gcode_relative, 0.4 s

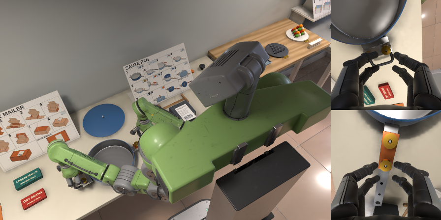R 484 110 886, 0 0 -100, 96 29 0, 35, tips 18 -25 147, 18 26 147, -18 23 146, -18 -23 147. L 418 507 918, 0 0 -100, -97 25 0, 33, tips 18 24 146, 18 -25 146, -18 -24 147, -18 24 147. Base. Camera -262 354 2041, 57 -28 -77, -48 -88 -3

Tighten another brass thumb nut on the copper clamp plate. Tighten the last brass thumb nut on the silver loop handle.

T1 G91 G1 X-3.5 Y10.9 Z0.7 A0.0 B0.0 C0.0 S29.4
T1 M100 (thumb) 1.0 2.5 -0.5
T1 M100 (index) 0.0 -1.5 0.2
T1 M100 (middle) 0.0 -3.0 0.1
T1 M100 (ring) 0.0 3.3 -0.2
T2 G91 G1 X0.0 Y0.0 Z0.0 A0.0 B0.0 C0.0 S32.4
